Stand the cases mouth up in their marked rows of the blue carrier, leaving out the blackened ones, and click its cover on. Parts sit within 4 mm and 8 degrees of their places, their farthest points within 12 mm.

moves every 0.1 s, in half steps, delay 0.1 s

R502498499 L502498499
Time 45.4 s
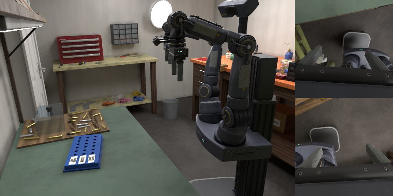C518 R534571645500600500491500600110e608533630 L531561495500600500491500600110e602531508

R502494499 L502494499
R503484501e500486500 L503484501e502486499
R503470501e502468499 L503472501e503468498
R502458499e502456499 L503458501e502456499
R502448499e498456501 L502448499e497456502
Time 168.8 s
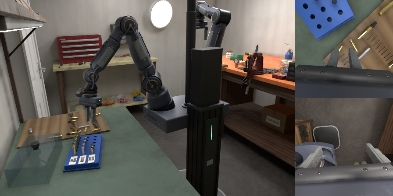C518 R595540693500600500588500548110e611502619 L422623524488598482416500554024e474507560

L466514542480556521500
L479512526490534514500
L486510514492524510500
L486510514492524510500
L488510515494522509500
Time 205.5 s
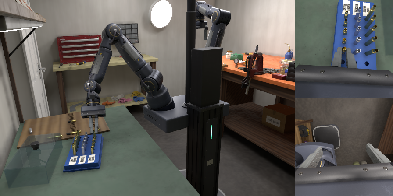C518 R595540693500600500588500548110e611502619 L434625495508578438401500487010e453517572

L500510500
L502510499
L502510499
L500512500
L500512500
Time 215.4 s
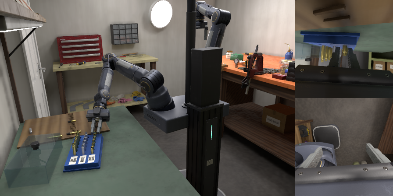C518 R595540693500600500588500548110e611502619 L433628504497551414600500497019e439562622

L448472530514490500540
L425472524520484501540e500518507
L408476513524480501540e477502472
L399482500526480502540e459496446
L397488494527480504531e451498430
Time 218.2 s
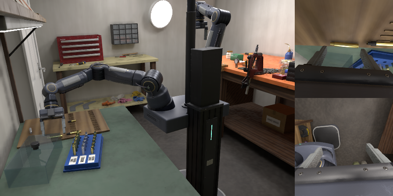C518 R595540693500600500588500548110e611502619 L381632508516583446596500529084e424572596

L503512498
hold
hold
hold
hold
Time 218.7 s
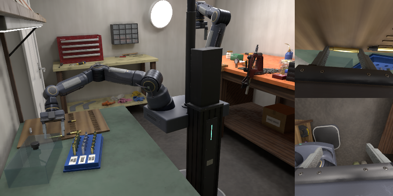C518 R595540693500600500588500548110e611502619 L381635507515583446596500528071e424574596

L503500501
L503490501500504500500
L503478501500514500500
L498464501500534500500
L498460504500552500500
L501464512500570500500
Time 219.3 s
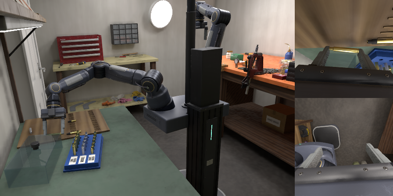C518 R595540693500600500588500548110e611502619 L381630508506583444599500511071e426569599

L502478518500582500500e545380506
L503494522500588500500e550360464
L506510523500586500500
L505520518500574500500
L501522516500562500500
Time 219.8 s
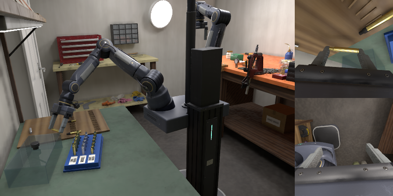C518 R595540693500600500588500548110e611502619 L382629513467583455581500441071e437538594

L498520511500548500500
L498516508500532500500
L500514507500520500500
L501510504501508502513
L501508502
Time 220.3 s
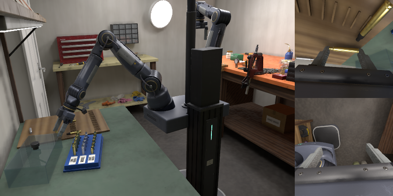C518 R595540693500600500588500548110e611502619 L381634515454583468558500418071e445524567

L501504502500500500500
L501500502
hold
hold
hold
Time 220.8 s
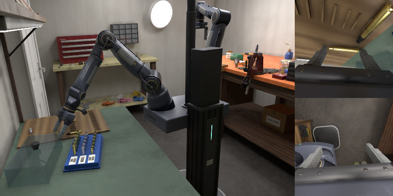C518 R595540693500600500588500548110e611502619 L381635516454583468558500418084e445525565

hold
L502494499500492500500
L503488498498482501500
L503482498498468504500
L504480495496458505500
L503480493493450504500
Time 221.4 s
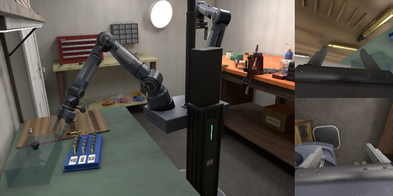C518 R595540693500600500588500548110e611502619 L382632515459582460571500429084e442527577

L503478493492440506500
L503476493492432506500
L504478495489422505500
L506480494488416503500
L506486498488414501500
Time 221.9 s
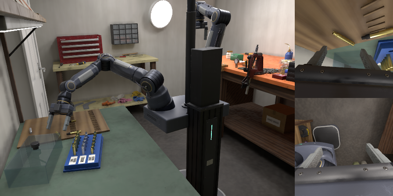C518 R595540693500600500588500548110e611502619 L382627514488577437598500482084e433560612

L507494500489412498500
L508504502489418498500
L509512503491432497460
L507514503494452499460
L506512501497470499460
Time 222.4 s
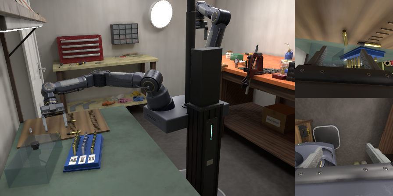C518 R595540693500600500588500548110e611502619 L383628515535570438587500549084e425584601

L506506501500486500500
L504502502500494500460
L503500501501498502462
hold
hold
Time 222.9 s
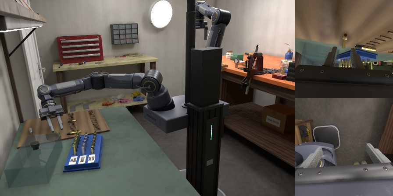C518 R595540693500600500588500548110e611502619 L383629515541569441582500558026e423587595

hold
L502510499
L502522499
L502526499
L502520499500502500476
L502512499
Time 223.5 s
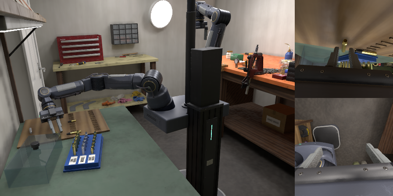C518 R595540693500600500588500548110e611502619 L383633515541570441582500558024e423588594

hold
hold
hold
hold
L504500499503498501500
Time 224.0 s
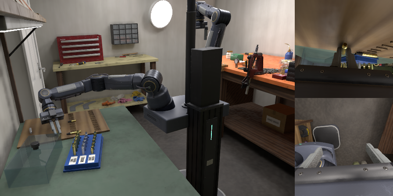C518 R595540693500600500588500548110e611502619 L383634515541569441582500557011e423589595

L506488498505496504500
L511474498510490508500
L522460497521478517500
L534454494532464529500
L545456492541452543500
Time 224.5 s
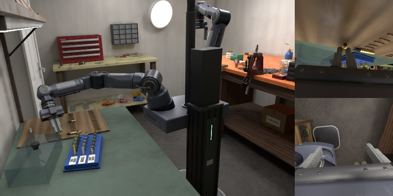C518 R595540693500600500588500548110e611502619 L385630515541577450577500564010e422583593

L552460487544446555500
L557466484539442563500
L556472479533442567500
L555476475525442570500
L556478472519442572500
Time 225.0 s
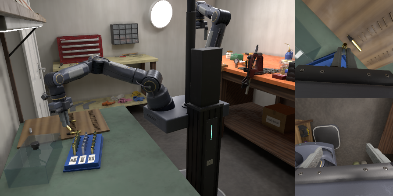C518 R595540693500600500588500548110e611502619 L398621511506600497536501593010e425557585

L557484467510442573500
L558494464503442573500e532438479
L550508467496448563500e519466478
L544520468491456552500e507488474
L530524477492470534500e496506476
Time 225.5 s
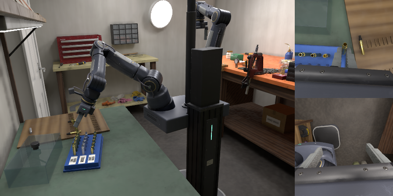C518 R595540693500600500588500548110e611502619 L412619503445583491484500599010e434539579

L517520486495484518500
L507512493497492507500
L502504499499498503500
hold
hold
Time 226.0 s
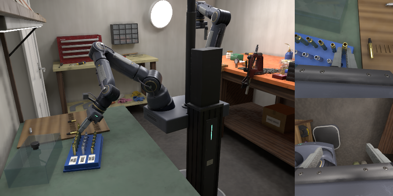C518 R595540693500600500588500548110e611502619 L416623500434572479469500595010e433540575

hold
hold
hold
L500498500
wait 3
L501500502
L501502502
L501506502
L502508499
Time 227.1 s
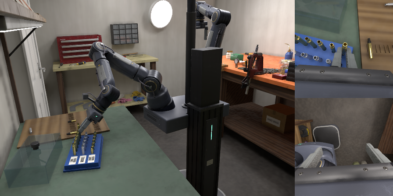C518 R595540693500600500588500548110e611502619 L416623500434572479470500595010e432540575

L502510499
L502510499
L503510501
L503510501
L502510499
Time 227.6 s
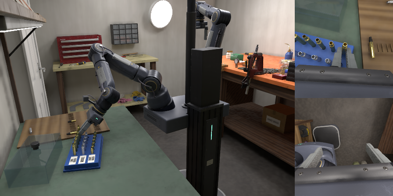C518 R595540693500600500588500548110e611502619 L416626500434572479470500595010e431542574

L502510499
L500508500500500500510
L501504502500500500509
hold
hold
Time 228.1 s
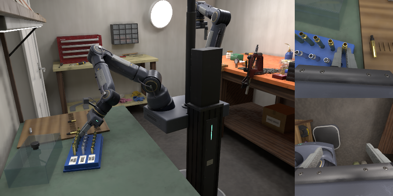C518 R595540693500600500588500548110e611502619 L416629500434572479470500595011e430544573

L502498499
hold
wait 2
L508482502
L515464504500500500540e515474512
L524434510501504497540e529452522
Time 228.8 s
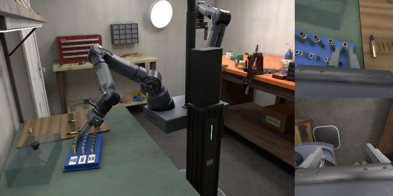C518 R595540693500600500588500548110e611502619 L416628500434572479470500595019e431543573

L526414517501510494540e542436527
L517404525504524488540e546438529
L501410533504542478540e538456528
L476432540501560466527e517482522
L454458543498572458500e496506512
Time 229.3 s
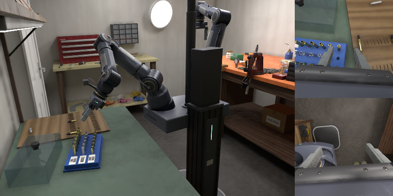C518 R595540693500600500588500548110e611502619 L420606506438578492487500599059e441529580

L437482542493580454500e480524506
L429500538487580456500e472538504
L425512531479582458500e466548511
L424520527473582460500e464556514
L422526523468582466500e468558524
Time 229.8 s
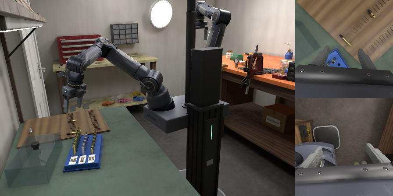C518 R595540693500600500588500548110e611502619 L404602516479597513556501583072e436536583

L421528519463580474500e472558531
L418528514459580479500e479558541
L417528512457580486500e485552546
L414530512455580494500e492550556
L411530511454580500500
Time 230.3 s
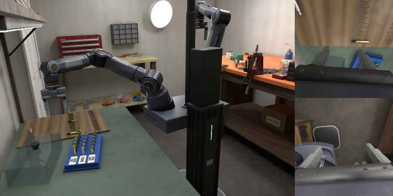C518 R595540693500600500588500548110e611502619 L382610521504598482598500521072e429552591

L408532513454580507500
L408532513455580516500
L405534516457582522500
L409532515462580526500
L427528513472564526500
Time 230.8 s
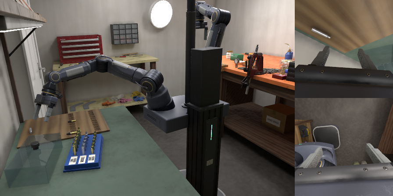C518 R595540693500600500588500548110e611502619 L356620525471582451585500448072e430562606

L448524508480546523500
L461522507486536519500
L470518506491528516500
L482514502493518512500e499458441
L489512502494512506500e494512494
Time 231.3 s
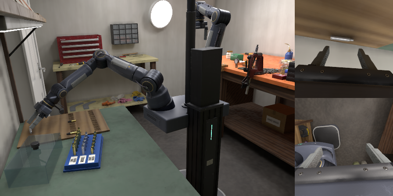C518 R595540693500600500588500548110e611502619 L341627528436565458555500416072e430552598

L493506504498510504500e493534522
L496498505499506503500
hold
hold
L502498499
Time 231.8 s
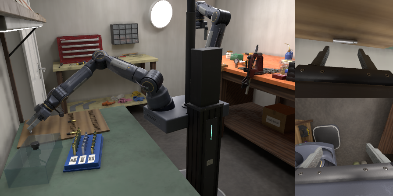C518 R595540693500600500588500548110e611502619 L339629529431562461549500413072e429554598

hold
L502504499
L503514498
L503522498
L503524498
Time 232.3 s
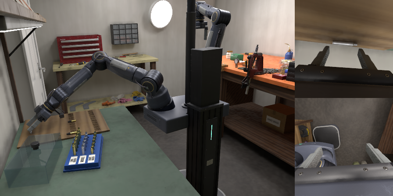C518 R595540693500600500588500548110e611502619 L339631529432562461549500413072e429556598

L503518498500500500476
L503508498
hold
L503502501
hold
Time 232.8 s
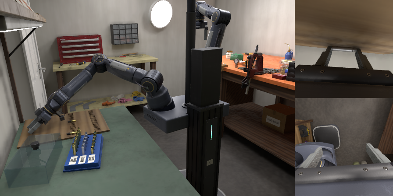C518 R595540693500600500588500548110e611502619 L339634529431562461549500413059e428560599

hold
L504496499500498500500
L509486499500492500500
L515478497499486498500e512460492
L521476498500482500500e512464497
L521482498501482502500e508504530
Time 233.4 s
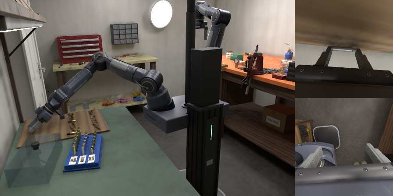C518 R595540693500600500588500548110e611502619 L340632529434562457554500416059e429556598

L521484498500480500500e506548563
L521484498500478500500
L522482500500476500500
L534484497500466500500
L549486498500450500500
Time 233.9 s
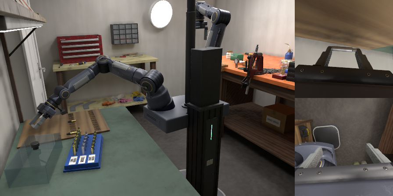C518 R595540693500600500588500548110e611502619 L345628528443562446569500427059e432565611

L559486502501440502500
L572488503499428503500
L585492501498418501500
L593496503500410500500
L595500506500408500500
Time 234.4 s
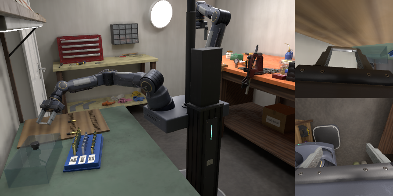C518 R595540693500600500588500548110e611502619 L362625529481561423597500476059e435590621

L593502510500410500500
L594506514502408499500
L590508516503410501500
L592510518503410501500
L589510522503410501500
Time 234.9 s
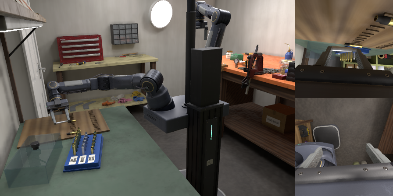C518 R595540693500600500588500548110e611502619 L386626533544561434583501555059e429593609

L584514525503410501500e473476438
L573520523504418502500e480454448
Re500498500 L561524519504430502500e483434453
L544522516503448501500e489446462
L527520511503470501500e492474474
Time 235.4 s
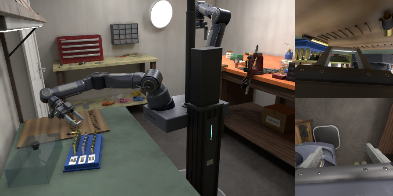C518 R595540693500600500588500548110e611501619 L406630538577561481523501597059e423585596

L512514504501486502500e497492488
L506512501501496502513e501498497
hold
hold
hold
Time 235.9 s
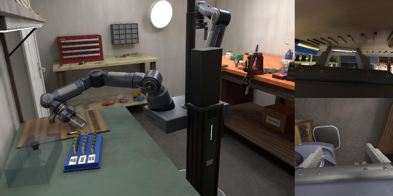C518 R595540693500600500588500548110e612503619 L410634540579561493509500600065e422582593

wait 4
L503498498
hold
hold
hold
L503492498500508500500
L502486496498518501500
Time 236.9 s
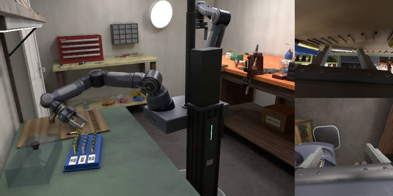C518 R595540693500600500588500548110e612503619 L410634540579562493509500600072e422582593

L501478494499536503500
L502474492501554504500
L503474493503572505500
L501478494503584505500e560492621
L498480497503586505500e570518622
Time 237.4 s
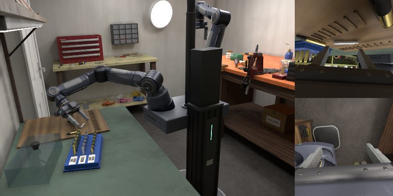C518 R595540693500600500588500548110e612503619 L410629538568564464546500589072e428576608

L494480499502588503460
L497484502502586503460
L499492506504586502460
L498502508504576502500
L497512509504564502500
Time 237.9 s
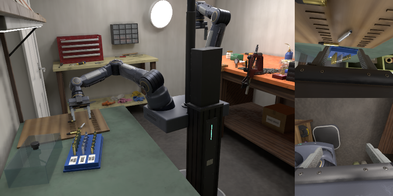C518 R595540693500600500588500548110e611502619 L409626539521568429596500529072e449572636

L496514505503546501463
L498514501502528499500
L498508501502514499500
L500502500
hold
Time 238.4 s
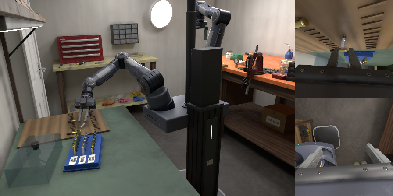C518 R595540693500600500588500548110e611502619 L408629540494569428600500491023e457563640

hold
hold
hold
L501500497
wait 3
L500512500
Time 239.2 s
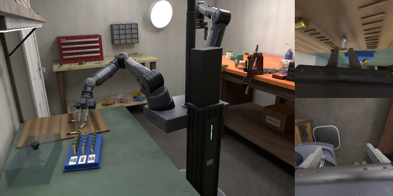C518 R595540693500600500588500548110e611502619 L408629540494569428600500491023e457563640

L499524498
L499528498500498500500
L502524499500498500477
L502512499
hold
